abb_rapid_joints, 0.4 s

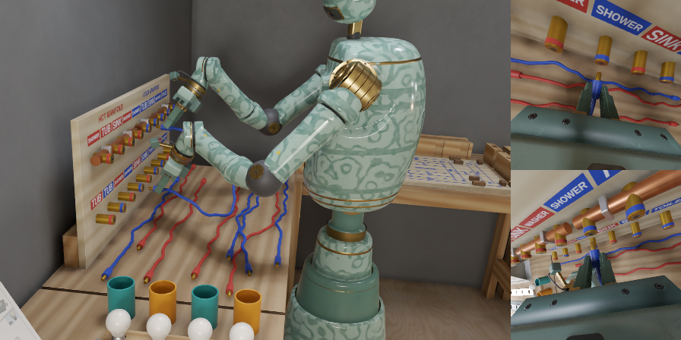R joints 49 -10 -26 91 52 -120 81, 575 20 1084, 51 30 -80, 1 -94 -35, 15. L joints 42 18 -45 88 50 -90 73, 576 108 913, 50 -13 -85, 1 -99 16, 15. Torso joints 394. Base. Camera 168 1486 1460, 9 -94 -32, -99 -11 6
T_ROB_R: MoveAbsJ [48.7,-10.4,-26.1,90.5,52.3,-119.6,80.8], vmax, fine, tool0;
T_ROB_R: g_MoveTo 15.3;
T_ROB_L: MoveAbsJ [41.8,17.5,-44.6,88.1,49.9,-90.3,72.7], vmax, fine, tool0;
T_ROB_L: g_MoveTo 15.3;
Set_torso [393.9];
Set_base [0.0,0.0,0.0];

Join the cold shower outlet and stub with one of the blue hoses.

T_ROB_R: MoveAbsJ [49.4,-9.9,-26.8,88.2,50.6,-115.6,79.4], vmax, fine, tool0;
T_ROB_R: g_MoveTo 0.0;
T_ROB_L: MoveAbsJ [42.6,17.2,-44.6,85.9,48.5,-87.1,70.8], vmax, fine, tool0;
T_ROB_L: g_MoveTo 0.3;
Set_base [0.1,0.1,0.0];
